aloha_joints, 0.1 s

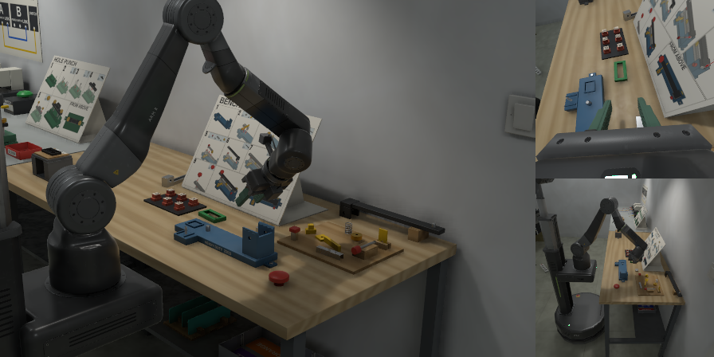R joints 16 42 86 46 72 58, 513 -14 90, 3 71 -71, 99 -9 -5, 46. Torso joints 413. Base. Camera -596 -1212 668, 67 68 -30, 72 -70 2
[0.274, 0.731, 1.500, 0.809, 1.259, 1.008, 0.42, 0.413, 0.000, 0.000, 0.000]

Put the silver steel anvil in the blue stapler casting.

[0.282, 0.728, 1.501, 0.779, 1.164, 1.057, 0.42, 0.413, 0.000, 0.000, 0.000]
